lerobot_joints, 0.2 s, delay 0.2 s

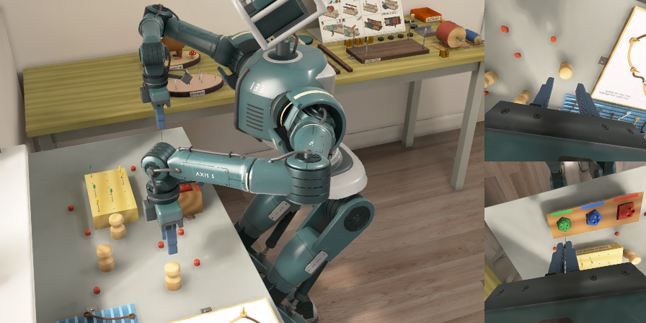R joints 111 44 -93 125 -71 91 -100, 340 -140 177, 0 0 -100, 0 100 0, 4. L joints 118 65 -115 108 102 -87 41, 426 322 132, 0 -1 -100, -2 100 -1, 44. Torso joints 253. Base. Camera 588 1346 970, -26 -81 -53, -95 33 -2
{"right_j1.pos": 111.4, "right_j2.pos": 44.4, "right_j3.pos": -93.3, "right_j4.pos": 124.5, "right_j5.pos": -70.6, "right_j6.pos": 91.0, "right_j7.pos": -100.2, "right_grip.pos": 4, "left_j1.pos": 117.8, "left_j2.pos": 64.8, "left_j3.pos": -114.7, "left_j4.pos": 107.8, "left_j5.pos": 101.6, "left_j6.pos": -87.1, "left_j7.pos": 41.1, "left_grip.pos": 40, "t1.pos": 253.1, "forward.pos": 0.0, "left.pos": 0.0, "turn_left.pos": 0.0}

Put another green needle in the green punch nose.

{"right_j1.pos": 111.5, "right_j2.pos": 43.7, "right_j3.pos": -93.0, "right_j4.pos": 125.8, "right_j5.pos": -70.2, "right_j6.pos": 90.7, "right_j7.pos": -98.3, "right_grip.pos": 0, "left_j1.pos": 117.8, "left_j2.pos": 64.8, "left_j3.pos": -114.7, "left_j4.pos": 107.8, "left_j5.pos": 101.5, "left_j6.pos": -87.1, "left_j7.pos": 41.1, "left_grip.pos": 40, "t1.pos": 253.1, "forward.pos": -0.1, "left.pos": 0.1, "turn_left.pos": 0.0}
